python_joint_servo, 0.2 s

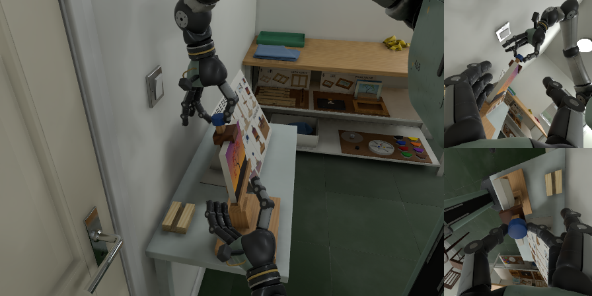R joints 116 0 -121 69 -75 46 168, 554 -8 356, -21 1 -98, 95 -23 -21, 30, tips 0 -25 145, 23 78 145, 0 22 146, -23 86 142. L joints -9 41 -17 96 -18 56 171, 477 169 266, 44 -80 41, -71 -3 70, 90, tips 0 55 145, 23 -53 147, 0 -53 147, -23 -52 147. Torso joints 857. Base. Camera 409 691 727, 16 -83 -54, -98 -19 0
right.servo_j([2.020, -0.006, -2.108, 1.205, -1.318, 0.811, 2.937])
right.gripper.move(0.030)
right.move_thumb(0.000, -0.025, 0.145)
right.move_index(0.023, 0.078, 0.145)
right.move_middle(0.000, 0.022, 0.146)
right.move_ring(-0.023, 0.086, 0.142)
left.servo_j([-0.162, 0.715, -0.303, 1.683, -0.306, 0.980, 2.977])
left.gripper.move(0.090)
left.move_thumb(0.000, 0.055, 0.145)
left.move_index(0.023, -0.053, 0.147)
left.move_middle(0.000, -0.053, 0.147)
left.move_ring(-0.023, -0.052, 0.147)
torso.move(0.857)
base.move(0.000, 0.000, 0.000)

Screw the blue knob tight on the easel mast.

right.servo_j([2.022, -0.007, -2.112, 1.205, -1.318, 0.814, 2.926])
right.gripper.move(0.031)
right.move_middle(0.000, 0.023, 0.146)
right.move_ring(-0.023, 0.087, 0.142)
left.gripper.move(0.091)
left.move_ring(-0.023, -0.053, 0.147)
